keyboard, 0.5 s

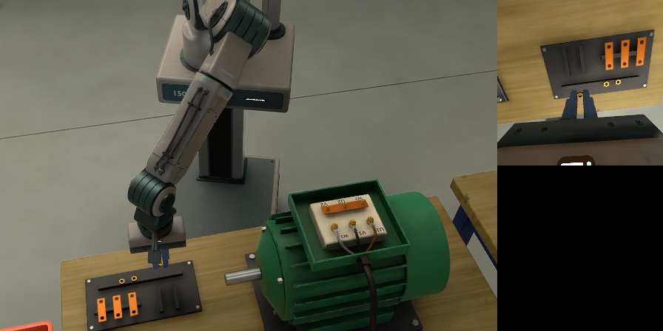R -160 1056 684, -2 100 -1, -98 -2 -18, 10. Camera 1128, 2 74 67, 100 -3 0

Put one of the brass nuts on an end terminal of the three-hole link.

> d20 r92 w3 k17 q8 j2 x10
